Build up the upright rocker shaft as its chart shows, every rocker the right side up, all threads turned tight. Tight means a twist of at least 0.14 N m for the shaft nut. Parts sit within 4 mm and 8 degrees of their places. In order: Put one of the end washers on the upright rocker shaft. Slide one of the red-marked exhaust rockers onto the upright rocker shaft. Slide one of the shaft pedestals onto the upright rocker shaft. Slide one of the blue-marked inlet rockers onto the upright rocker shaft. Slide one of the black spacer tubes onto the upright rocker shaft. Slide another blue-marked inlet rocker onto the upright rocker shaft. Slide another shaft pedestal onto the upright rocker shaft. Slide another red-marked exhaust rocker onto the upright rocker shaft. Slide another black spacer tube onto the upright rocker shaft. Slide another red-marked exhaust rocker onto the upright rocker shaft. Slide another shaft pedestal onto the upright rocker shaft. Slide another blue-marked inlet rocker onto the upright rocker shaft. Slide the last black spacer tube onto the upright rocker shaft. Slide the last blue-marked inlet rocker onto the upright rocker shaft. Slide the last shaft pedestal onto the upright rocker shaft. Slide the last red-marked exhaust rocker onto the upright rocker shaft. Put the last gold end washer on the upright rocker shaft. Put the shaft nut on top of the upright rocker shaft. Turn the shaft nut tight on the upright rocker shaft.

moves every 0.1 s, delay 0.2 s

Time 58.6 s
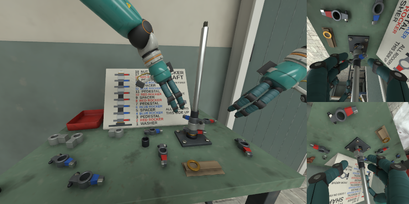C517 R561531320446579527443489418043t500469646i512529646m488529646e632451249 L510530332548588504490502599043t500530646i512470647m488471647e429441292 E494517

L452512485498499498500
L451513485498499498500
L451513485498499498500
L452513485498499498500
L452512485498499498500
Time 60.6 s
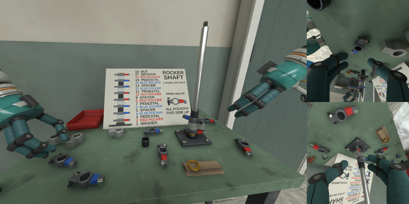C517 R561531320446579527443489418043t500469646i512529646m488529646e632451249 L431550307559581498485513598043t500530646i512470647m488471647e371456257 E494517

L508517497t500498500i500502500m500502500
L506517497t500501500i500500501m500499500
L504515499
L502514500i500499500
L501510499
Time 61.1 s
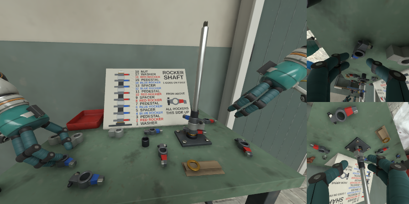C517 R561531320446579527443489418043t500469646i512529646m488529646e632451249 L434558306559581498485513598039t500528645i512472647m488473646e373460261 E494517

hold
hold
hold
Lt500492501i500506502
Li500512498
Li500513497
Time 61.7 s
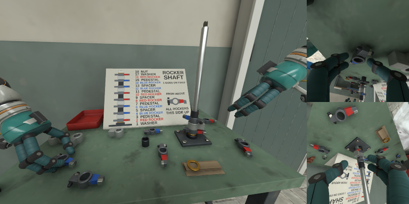C517 R561531320446579527443489418043t500469646i512529646m488529646e632451249 L434561306559581498485513598038t500527645i512473647m488472646e373462262 E494517

Lt500497500i500514496
Lt500496499i500513496
Lt500494498i500514495
Lt500491496i500514494
Lt500489495
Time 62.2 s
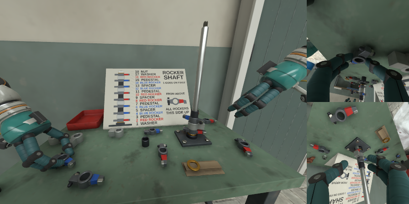C517 R561531320446579527443489418043t500469646i512529646m488529646e632451249 L434561306559581498485513598029t500524646i512483645m488472646e373462262 E494517

Lt500486495
Lt500484495
hold
hold
L500491501
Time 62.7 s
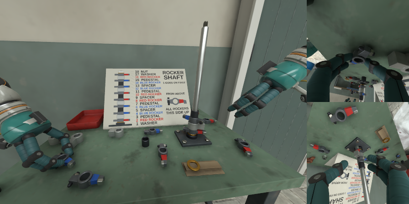C517 R561531320446579527443489418043t500469646i512529646m488529646e632451249 L434561306559581498485513598027t500521645i512482645m488472646e373462262 E494517

L501480501
L505470501
L510464502
L520461506500499500500e505477499
L529460508
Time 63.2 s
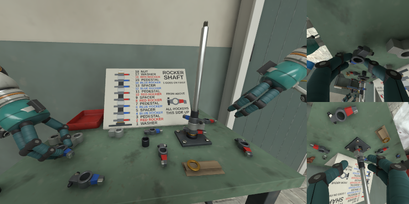C517 R561531320446579527443489418043t500469646i512529646m488529646e632451249 L437549307559581498485513598026t500520645i512481645m488472646e372455259 E494517

L533460510500499500500
L533461510500499500500
L534461509500498500500
L534462509
L534461509500499500500
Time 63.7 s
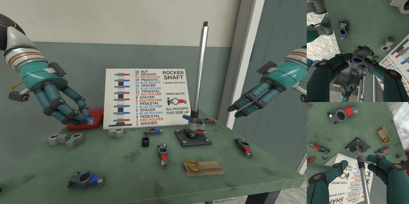C517 R561531320446579527443489418043t500469646i512529646m488529646e632451249 L454527312559581500482513598026t500520645i512481645m488472646e379443262 E494517

L533461510500499500500e520477510
L533461510500498500500
L534461509
L533462509500499499500
L533462510500499499500
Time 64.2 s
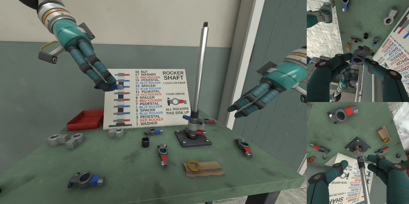C517 R561531320446579527443489418043t500469646i512529646m488529646e632451249 L473506317558581501480513597026t500520645i512481645m488472646e390432268 E494517

L534461509500498500500
L534461509
L533461509500499500500e529481506
L533462510500499500500
L534462510500498500500
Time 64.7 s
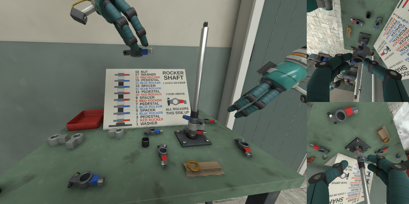C517 R561531320446579527443489418043t500469646i512529646m488529646e632451249 L492484322559581503478513597026t500520645i512481645m488472646e404422272 E494517

L534462510
L535463510500498499500
L537466510
L541471511501499500500
L544477512501499500500
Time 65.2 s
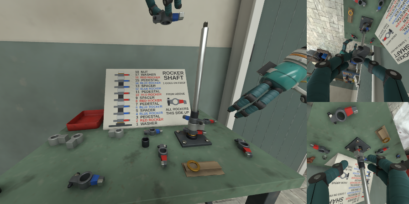C517 R561531320446580527443489418043t500469646i512529646m488529646e632451249 L511464328559581504475513596026t500520645i512481645m488472646e423416275 E494517

L543486512500499500500
L539493511
L531498509500499499500
L522499507
L511500504
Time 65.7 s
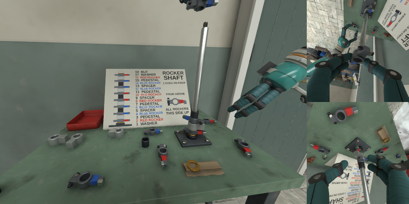C517 R561531320446580527443489418043t500469646i512529646m488529646e631451249 L533457334558581505474513596026t500520645i512481645m488472646e446418280 E494517

hold
hold
hold
L500505501499500501500
L500511501498500502500
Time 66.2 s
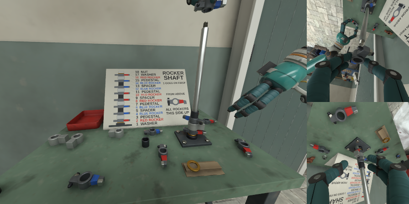C517 R561531320446579527443489418043t500469646i512529646m488529646e632451249 L536457335559581505473513596026t500520645i512481645m488472646e449419280 E494517

L500514501498500503500e506503501
L500514501498500502500e506503501
L501513500499500501500
L500514500
L499514500
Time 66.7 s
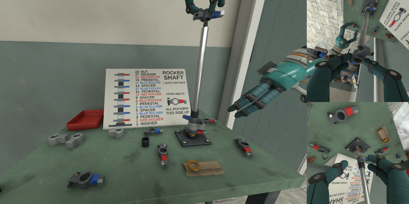C517 R561531320446580527443489418043t500469646i512529646m488529646e632451249 L536464335556583502473515595026t500520645i512481645m488472646e451421282 E494517

L499515500
L500514500
L500515500
L500518500
L500522500
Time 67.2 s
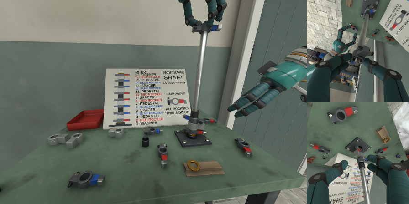C517 R561531320446579527443489418043t500469646i512529646m488529646e632451249 L536472335556583503473515595026t500520645i512481646m488472646e449423283 E494517

L500530499
L500539499
L500546500
L499549500
L500551500
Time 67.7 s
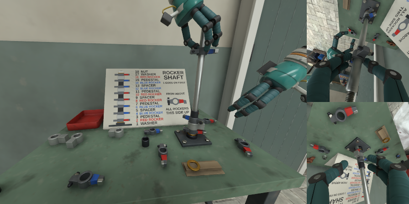C517 R561531320446579527443489418043t500469646i512529646m488529646e632451249 L536491335556583503473515595026t500520645i512481646m488472646e447429287 E494517

L500551499
L500550499
L500547500
L500540500
L500532500
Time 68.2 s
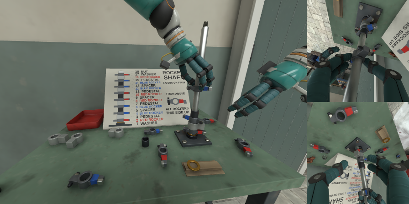C517 R561531320446579527443489418043t500469646i512529646m488529646e632451249 L536519335555583503473515595026t500520645i512481646m488472646e448442293 E494517

L500523499
L500514499
L500506499
L500502500499500500500
hold
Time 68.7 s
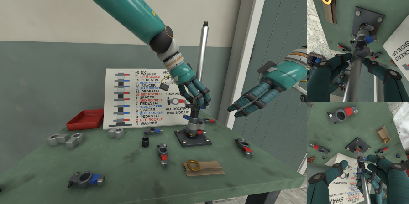C517 R561531320446579527443489418043t500469646i512529646m488529646e632451249 L536530335555583503473515595026t500520645i512481646m488472646e449449295 E494517

hold
hold
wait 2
L500498499
hold
hold
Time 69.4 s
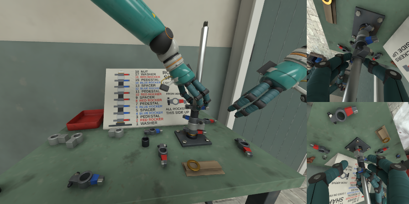C517 R561531320446579527443489418043t500469646i512529646m488529646e632451249 L536530335555583502473516595026t500520645i512481646m488472646e449449295 E494517

hold
L500500500t500501500i500508497
Lt500499500i500501500
Lt500501500i500498500m500498500
Lt500501499i500497500m500497500
Lt500503499i500496500m500495500
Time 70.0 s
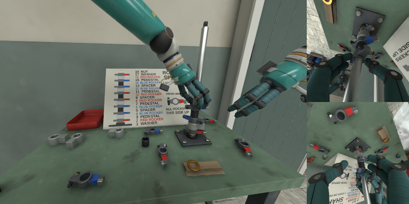C517 R561531320446579527443489418043t500469646i512529646m488529646e632451249 L536530335555583502473516595029t500522646i512480646m488472646e449449295 E494517

Lt500508500i500493500m500495500
Lm500498500
Li500495500m500502500
Lm500504500
Li500498501
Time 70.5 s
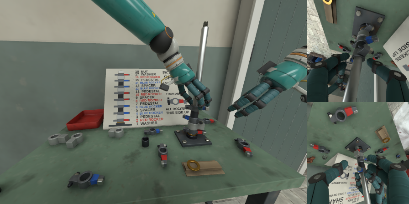C517 R561531320446579527443489418043t500469646i512529646m488529646e632451249 L536530335555583502473516595043t500530645i512472646m488467646e449449295 E494517

L496496499
L487489499
L476485500e479483496
L465485499
L457490499501500500500
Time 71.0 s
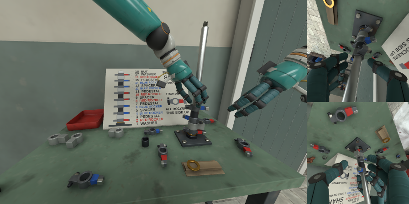C517 R561531320446579527443489418043t500469646i512529646m488529646e632451249 L530526335556583502472516595043t500530645i512470647m488470646e444445294 E494517

L451498500501501500500
L451506501502502501500
L452515502503501501500
L454521503503501501500
L454523503503502501500
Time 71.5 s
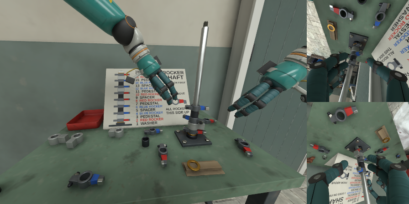C517 R561531320446579527443489418043t500469646i512529646m488529646e632451249 L504527335555583505474512596043t500530645i512470647m488470646e423442291 E494517

L454523503503502501500
L454523503503502501500
L455523503503502501500
L455523503503502502500
L457521503503501502500
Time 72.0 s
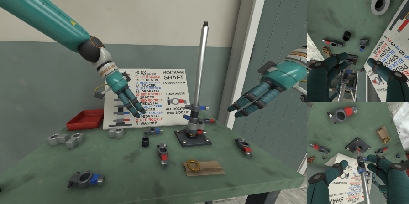C517 R561531320446579527443489418043t500469646i512529646m488529646e632451249 L479540337554584508477506597043t500530645i512470647m488471646e405450287 E494517

L461519503503501501500
L468516502503501501500
L476512502502501501500
L485507501
L494503500
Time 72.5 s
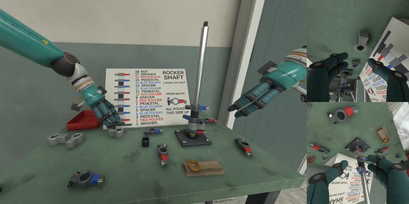C517 R561531320446579527443489418043t500469646i512529646m488529646e632451249 L459549338552585511479500598043t500530645i512470647m488471646e394458282 E494517

L499501500
hold
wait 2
L506508502500499500500
L511516504500498500500
L511518503500497500500
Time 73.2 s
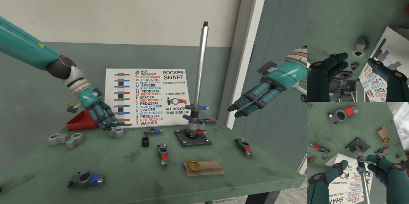C517 R561531320446579527443489418043t500469646i512529646m488529646e632451249 L458551338552585511479500598043t500530645i512470647m488471646e394459283 E494517

L508516503
L503515501
L501512500
L500507500
hold
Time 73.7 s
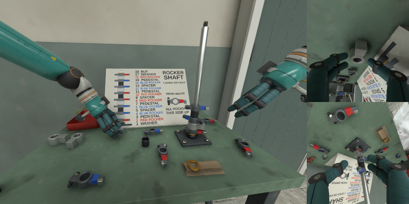C517 R561531320446579527443489418043t500469646i512529646m488529646e632451249 L462560340551585512476500597043t500530645i512470647m488471646e397465286 E494517

hold
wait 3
L500501501
hold
hold
hold
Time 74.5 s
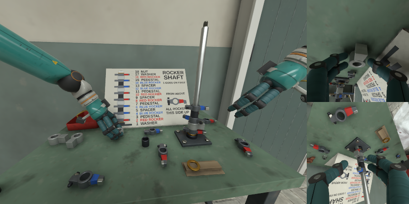C517 R561531320446579527443489418043t500469646i512529646m488529646e632451249 L462561340551585512476500597043t500530645i512470647m488471646e397465286 E494517

Lt500495500i500505500m500504500
hold
Lt500495500i500505500m500504500
Lt500495500i500505500m500504500
Lt500495500i500505500m500504500
Lt500495500i500505500m500504500
Lt500499500i500501500m500500501
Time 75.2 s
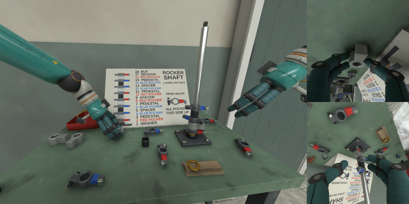C516 R561531320446579527443489418043t500469646i512529646m488529646e632451249 L462561340551585512476500597032t500524646i512474647m488476646e397465286 E494517

Lt500494498i500505499m500504499
Lt500488495i500510497m500509497
Lt500485494i500513496m500512496
Lt500488496i500511497m500509497
Lt500487496i500512497m500510497
L500495500t500486495
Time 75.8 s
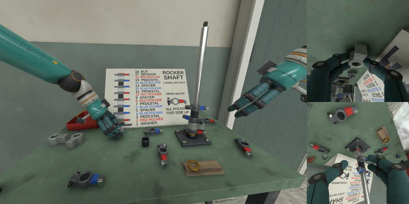C517 R561531320446579527443489418043t500469646i512529646m488529646e632451249 L462561340551585512476500597028t500521645i512475646m488477646e397465286 E494517

L500486500e501486499
L503474500t500491497i500509498m500506498e500478497
L506464500e501472496
L512458499t500489496i500510497m500508498e502472496
L520454499500502500500t500488496i500511497m500509498e507469496
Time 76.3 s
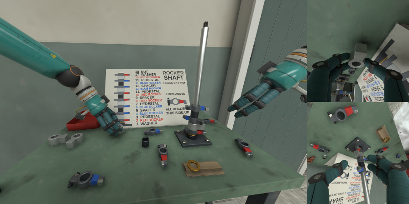C517 R561531320446579527443489418043t500469646i512529646m488529646e632451249 L463553340552585513476500597028t500521645i512475647m488477646e398457285 E494517

L524454498t500486495i500513496m500510497e511468497
L525452498500502500500e512470497
L526453498500502500500e513473497
L526453499500502500500e514475497
L525453498500502501500
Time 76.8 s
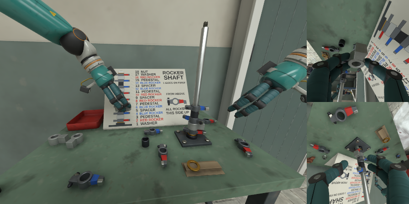C517 R561531320446579527443489418043t500469646i512529646m488529646e632451249 L474528339552585512479500598027t500521645i512476646m488478646e403441283 E494517

L525453498500502500500
L526454498499502500500
L526453499500502500500
L526453499500502500500
L526453498500502500500
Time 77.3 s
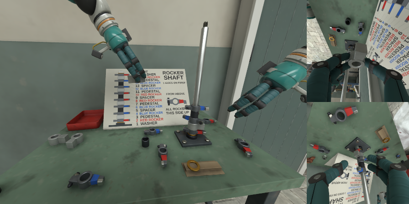C517 R561531320446579527443489418043t500469646i512529646m488529646e632451249 L489502338552585509482500598027t500521645i512476646m488478646e411428280 E494517

L526453498500502500500
L525453499500502500500
L526454499500502500500
L528455498500502500500e529486498
L532459498500502500500e534488498
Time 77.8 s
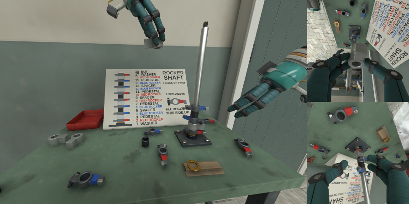C517 R561531320446579527443489418043t500469646i512529646m488529646e632451249 L503475337552585507486500599027t500521645i512476646m488478646e423420279 E494517

L539465498500502500500
L542475497500502500500
L543484497
L538493498
L529498498
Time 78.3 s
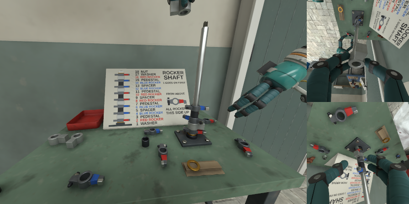C517 R561531320446579527443489418043t500469646i512529646m488529646e632451249 L523456336552585505490500599027t500521645i512476646m488478646e444417279 E494517

L518500499500500499500
L507501500
hold
L499500500
hold
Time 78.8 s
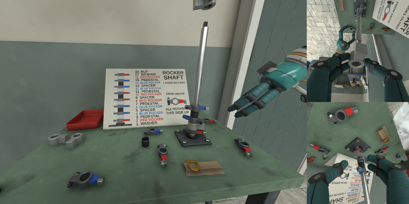C517 R561531320446579527443489418043t500469646i512529646m488529646e632451249 L534455335553585505490500600027t500521645i512476646m488478646e452419280 E494517

L500503500500500502500
L501509501499500504500
L502514502499500505500
L502516502499500506500
L501515501499500505500
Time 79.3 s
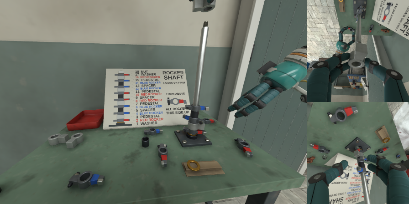C517 R561531320446579527443489418043t500469646i512529646m488529646e632451249 L534458335550587504490501600027t500521645i512476646m488478646e455420280 E494517

L500515500
L500515500500500501500
L499515500
L500515500
L500514500
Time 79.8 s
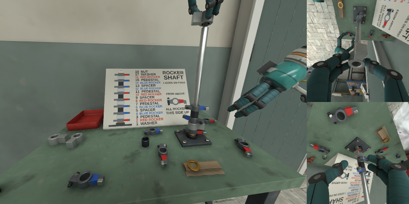C517 R561531320446579527443489418043t500469646i512529646m488529646e632451249 L535467336544590504490501600027t500521645i512476646m488478646e456423282 E494517

L500514500
L500515500
L500519500e498502502
L500525500e498504503
L500533500e497508506
